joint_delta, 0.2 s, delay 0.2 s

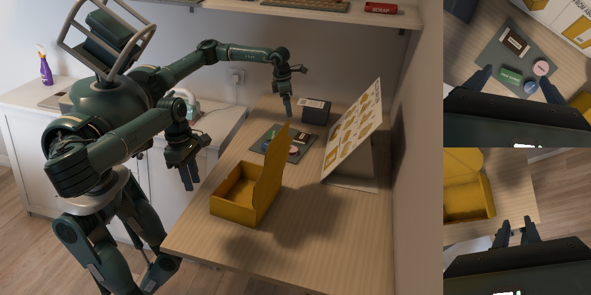R joints 123 50 -97 129 -77 90 -98, 365 -169 1098, 26 -2 -97, -8 -100 0, 30. L joints 122 66 -115 83 -86 84 -148, 516 461 1069, 23 7 -97, 29 -96 0, 100. Torso joints 391. Base. Camera 692 -993 1726, -25 83 -51, 95 30 3

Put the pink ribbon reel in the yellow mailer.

R501500500499501501499500 L487483479530507459505480 T499 B500500500
